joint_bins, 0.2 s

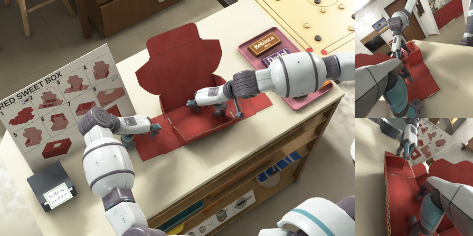R joints 86 34 -85 100 44 -51 30, 722 21 8, 8 -4 -100, 72 69 3, 33, tips 22 21 138, 23 95 140, 8 54 93. L joints 69 40 -43 68 101 -85 -85, 748 277 13, -1 -16 -99, 12 98 -16, 36, tips 23 -18 140, 23 -96 141, 9 -54 93. Torso joints 486. Base. Camera -32 662 1627, 42 -29 -86, -55 -84 1

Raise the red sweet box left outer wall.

128 128 128 128 128 128 128 65 128 128 128 128 129 128 128 128 128 128 128 129 127 130 127 127 46 128 127 127 128 128 128 128 128 128 128 128 128 128
